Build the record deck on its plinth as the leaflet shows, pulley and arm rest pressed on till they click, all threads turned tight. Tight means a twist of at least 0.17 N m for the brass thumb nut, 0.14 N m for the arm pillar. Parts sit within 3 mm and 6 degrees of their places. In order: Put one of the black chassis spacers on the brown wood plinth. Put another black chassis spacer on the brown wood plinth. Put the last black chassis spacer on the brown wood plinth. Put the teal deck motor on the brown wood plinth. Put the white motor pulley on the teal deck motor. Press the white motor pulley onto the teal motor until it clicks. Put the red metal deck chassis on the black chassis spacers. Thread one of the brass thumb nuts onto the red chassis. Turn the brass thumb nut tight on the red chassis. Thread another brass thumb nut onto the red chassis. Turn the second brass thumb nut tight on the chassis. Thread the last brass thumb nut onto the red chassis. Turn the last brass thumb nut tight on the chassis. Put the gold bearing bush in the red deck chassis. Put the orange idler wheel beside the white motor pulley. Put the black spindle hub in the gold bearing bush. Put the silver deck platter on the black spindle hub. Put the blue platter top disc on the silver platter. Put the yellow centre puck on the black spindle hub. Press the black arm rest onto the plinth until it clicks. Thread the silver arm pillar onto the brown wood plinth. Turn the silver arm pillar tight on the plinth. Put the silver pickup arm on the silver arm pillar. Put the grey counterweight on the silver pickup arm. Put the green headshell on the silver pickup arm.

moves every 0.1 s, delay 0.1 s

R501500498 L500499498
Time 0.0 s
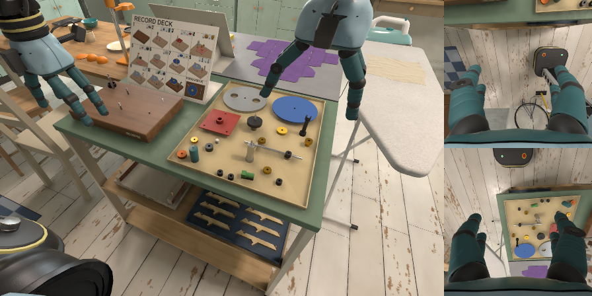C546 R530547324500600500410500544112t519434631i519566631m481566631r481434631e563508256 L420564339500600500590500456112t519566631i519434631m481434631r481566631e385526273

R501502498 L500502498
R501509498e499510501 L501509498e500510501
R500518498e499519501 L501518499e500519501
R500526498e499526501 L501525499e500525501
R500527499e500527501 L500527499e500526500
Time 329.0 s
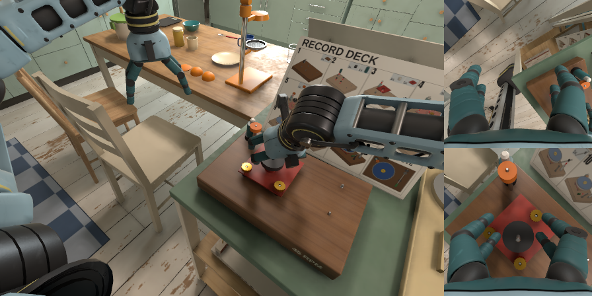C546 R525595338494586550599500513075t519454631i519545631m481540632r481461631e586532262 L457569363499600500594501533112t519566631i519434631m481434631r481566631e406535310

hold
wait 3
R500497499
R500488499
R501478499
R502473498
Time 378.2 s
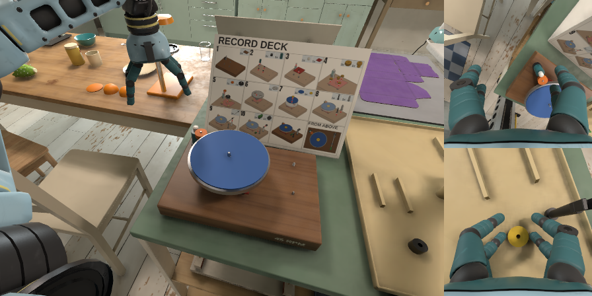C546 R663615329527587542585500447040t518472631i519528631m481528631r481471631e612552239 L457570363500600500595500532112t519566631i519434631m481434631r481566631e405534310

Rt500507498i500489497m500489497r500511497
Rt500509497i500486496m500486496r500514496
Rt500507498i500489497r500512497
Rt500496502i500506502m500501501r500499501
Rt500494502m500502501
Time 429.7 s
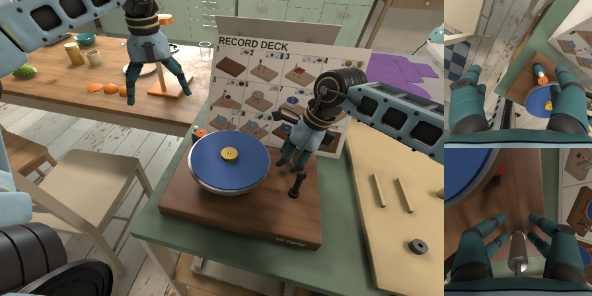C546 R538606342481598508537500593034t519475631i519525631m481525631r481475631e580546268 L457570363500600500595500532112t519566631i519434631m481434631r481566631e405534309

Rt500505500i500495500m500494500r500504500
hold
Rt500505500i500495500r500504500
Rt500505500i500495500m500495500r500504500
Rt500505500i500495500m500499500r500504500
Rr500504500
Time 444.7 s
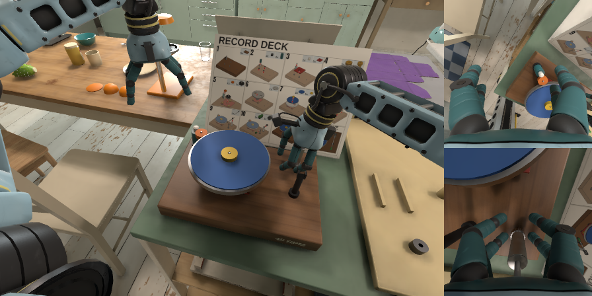C546 R538606341479598500501500600034t519475631i519525631m481525631r481475631e578548269 L457570363500600500595500532112t519566631i519434631m481434631r481566631e406534309

hold
hold
hold
Rt500506500i500495500m500495500r500510500
hold
Rt500506500i500494500m500495500r500505500
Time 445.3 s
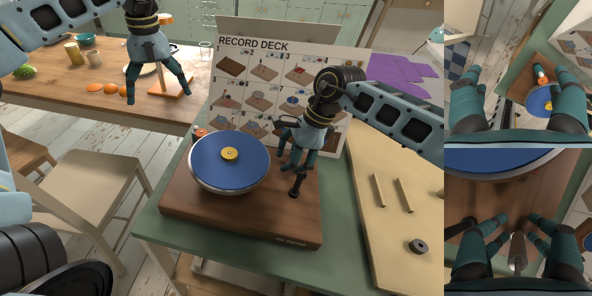C546 R538606341479598499495500600029t519478631i519523631m481523631r481479631e577549269 L457570363500600500595500532112t519566631i519434631m481434631r481566631e406534310

Rt500505500i500494500m500495500r500499500
Rm500495500
Rt500504498i500494498m500493498r500508498
Rt500508497i500488495m500486495r500517495
Rt500509496i500486494m500484493r500520493
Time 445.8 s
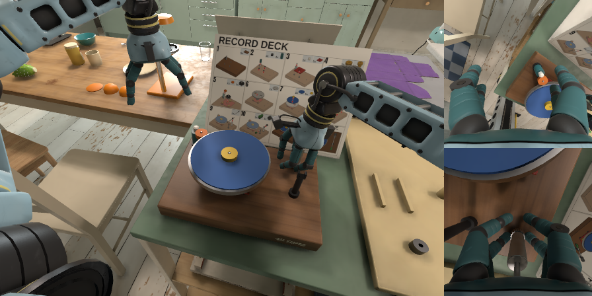C546 R538606341479598499495500600015t519485631i519516631m481519631r481480631e577549269 L457570363500600500595500532112t519566631i519434631m481434631r481566631e406534309

R500499499501507500500t500506498i500491496m500486494r500517494
R501499501501519500500t500494502i500508503m500497500r500502500
R501499503500534500500r500503500
R503499505500548500500m500496500
R503499505500557500500t500498501i500504502m500495499r500505499
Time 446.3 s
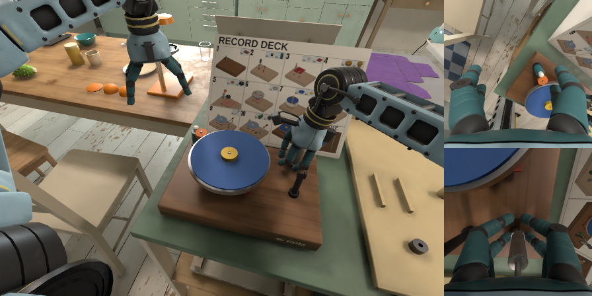C546 R538606342480598505523500597011t519486630i519513630m481519632r481481632e579548269 L457570363500600500595500532112t519566631i519434631m481434631r481566631e406534310

R505499505500561500500m500495499e504486496
R506499504500562500500m500494499r500506499e500484497
R507499503501562500500
R507499501501561500500m500494498r500507498
R508499500501561500500m500493498r500508498
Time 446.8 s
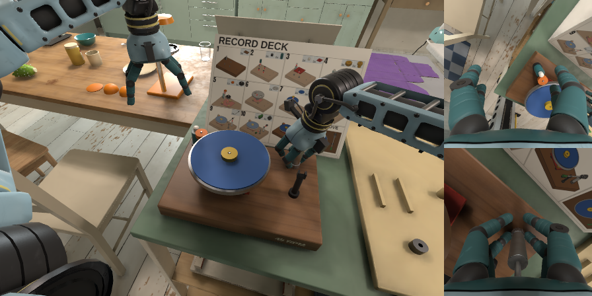C546 R541606345493598519593500537015t519485631i519516631m481518632r481482632e581542267 L457570363500600500595500532112t519566631i519434631m481434631r481566631e406534310

R508499499500562500500
R508499497500562500500m500492497r500508497
R508499496500562500500r500509497
R507499494500562500500m500491497r500509497
R506499493501557499500e479497507
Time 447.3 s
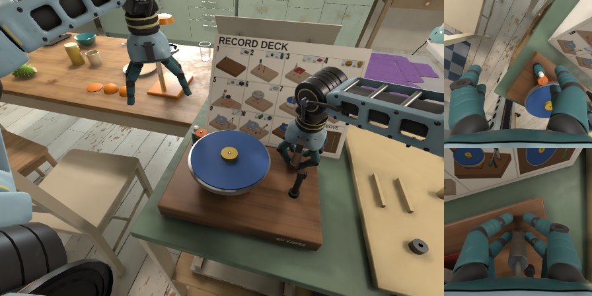C546 R545606344511598517583500444015t519485631i519516631m481518632r481482632e576537268 L457570363500600500595500532112t519566631i519434631m481434631r481566631e406534310

R504499493501549499500m500490497r500510497e481499506
R503499495500535499500r500510496e485502504
R502499496500519500500m500489496r500511496e491501503
R501499498e495501502
Rm500488496r500511496
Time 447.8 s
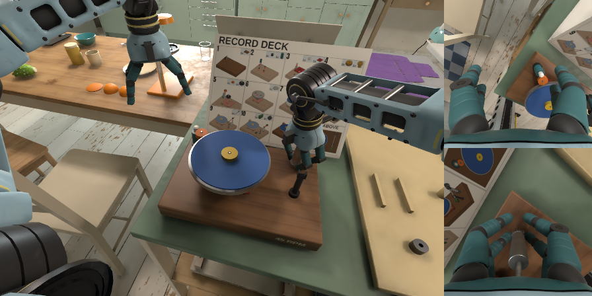C546 R547606342519598508538500408015t519485631i519516631m481518632r481482632e569536270 L457570363500600500595500532112t519566631i519434631m481434631r481566631e406534309

Rm500487495r500512496
hold
R501499498500504500500m500486495
R501499497500511500500r500513495
R501499496500519500500
R501499495500527500500m500485494
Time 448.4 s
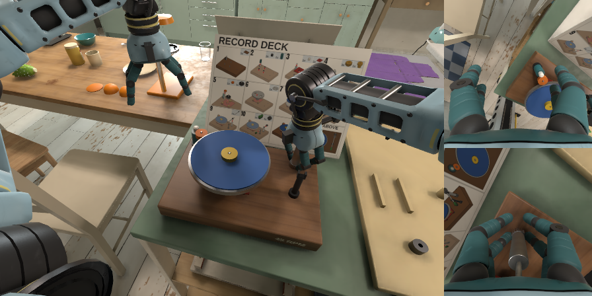C546 R547606342520598506530500405015t519485631i519516631m481518632r481482632e568537270 L457570363500600500595500532112t519566631i519434631m481434631r481566631e406534310

R501499494500529500500r500514495
R500499495500526500500m500484494
R499499495500519500500m500483493
Rr500514494
Rm500483493
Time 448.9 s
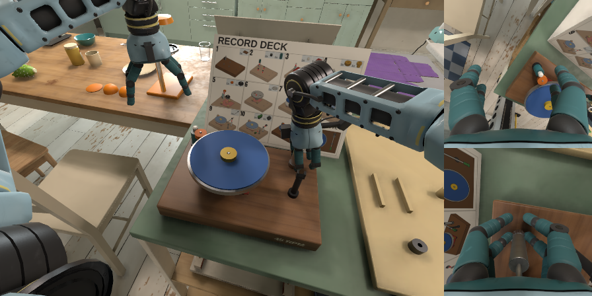C546 R547606341521598498493500400015t519485631i519516631m481518632r481483631e565538272 L457570363500600500595500532112t519566631i519434631m481434631r481566631e405534310

Rm500482493r500515494
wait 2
Rt500492500i500508500m500490494r500506496
Rm500491494r500505496
Rm500492494r500504496
Rm500493495r500504497
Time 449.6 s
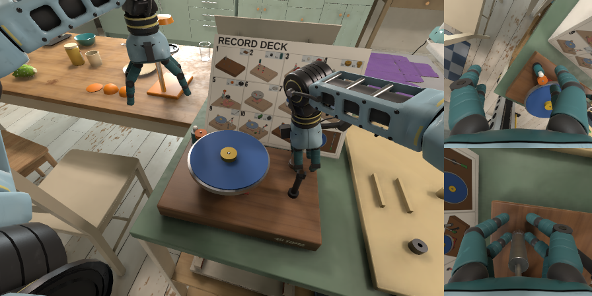C546 R547607340521598498491500400028t519478631i519522631m481518630r481482630e564538272 L457570363500600500595500532112t519566631i519434631m481434631r481566631e405534309

R498499499501500501500m500493496r500503498
Rm500494497r500502499
Rm500495498r500502499
Rm500496499r500501500
R500493499m500497500r500501500
R500482499r500500501
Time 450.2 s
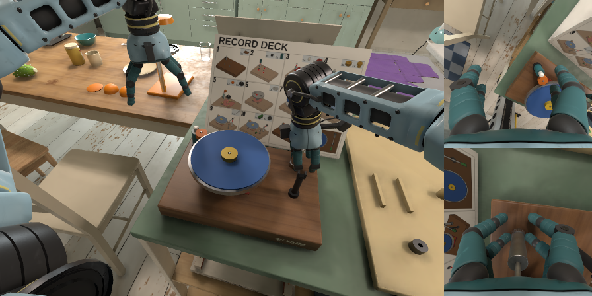C546 R547607340521598498491500400031t519477631i519524631m481519629r481481629e565538272 L457570363500600500595500532112t519566631i519434631m481434631r481566631e405534310

R500472499500500500500m500498500r500499501
R500466498m500500501r500497501
R501465498m500500501r500496501
R501465498m500501501
R504471497m500503501
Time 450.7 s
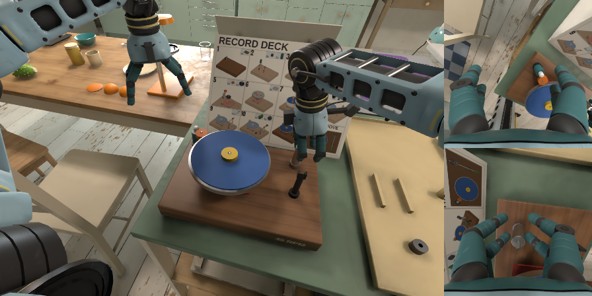C546 R547595341521598499491500400031t519477631i519524631m481519630r481479631e565533270 L457570363500600500595500532112t519566631i519434631m481434631r481566631e406534310

R509481494m500504501
R522493488500501501500
R539504482500502503500
R555510476500503504500
R565513471500503505500
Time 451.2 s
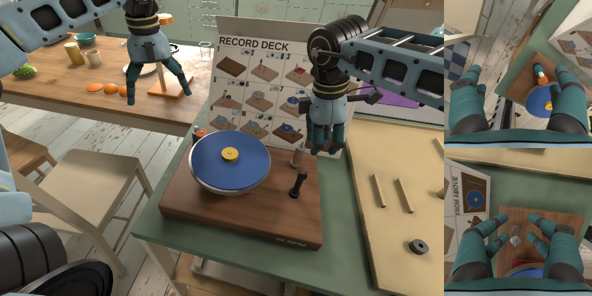C546 R554588338520598498490500400031t519477631i519524631m481523631r481477631e572528267 L457570363500600500595500532112t519566631i519434631m481434631r481566631e406534309

R570512469500503505500e553498467
R571511468500504505500e548500465
R571511468500504505500
R570513468501504506500
R571515468501504505500
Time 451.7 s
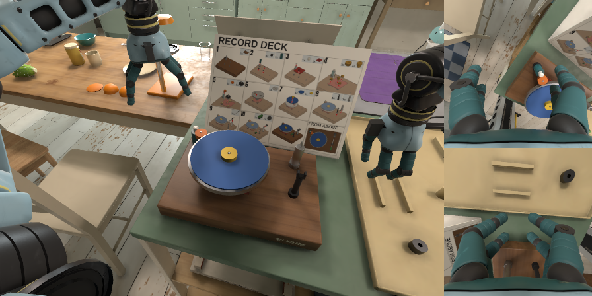C546 R585594325512599499485500401031t519477631i519524631m481523631r481477631e596527252 L457570363500600500595500532112t519566631i519434631m481434631r481566631e405534310

R571516468501504505500
R570516467500504504500
R570515468500503503500
R570512468500503503500e515514477
R571511468e511513482
